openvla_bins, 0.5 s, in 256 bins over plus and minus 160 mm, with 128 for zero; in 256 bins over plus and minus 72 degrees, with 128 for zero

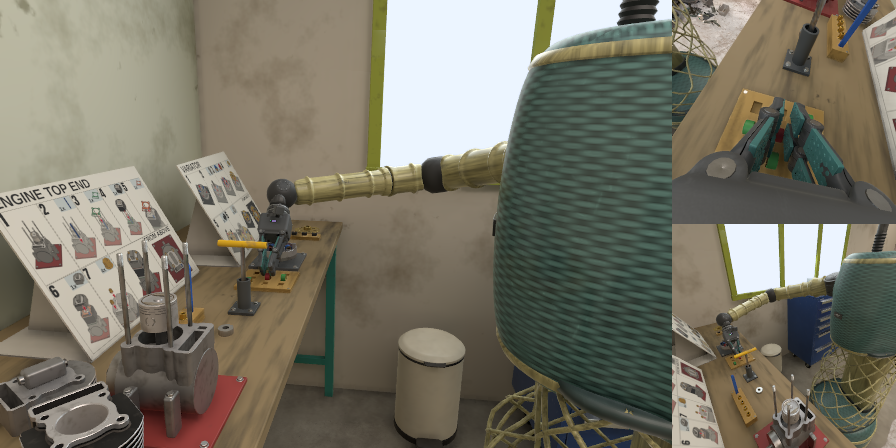R -174 105 1102, -9 82 -56, -99 -4 10, 11. Base. Camera 422, 2 -97 -24

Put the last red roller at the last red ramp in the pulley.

128 112 125 129 129 128 19 128 128 128
